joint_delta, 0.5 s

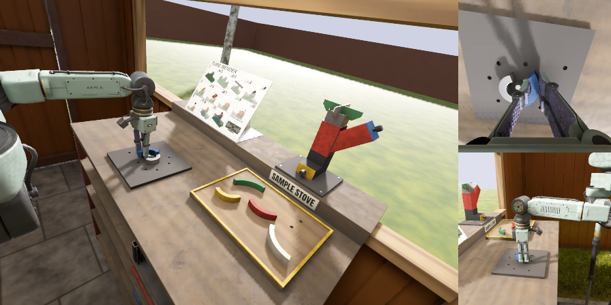R joints -76 97 86 105 -98 -92 -18, 676 190 44, 0 1 -100, 21 98 0, 15. Torso joints 607. Base. Camera 191 -364 494, 79 34 -50, 48 -86 17

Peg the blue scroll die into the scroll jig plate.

R499493512503510511499485
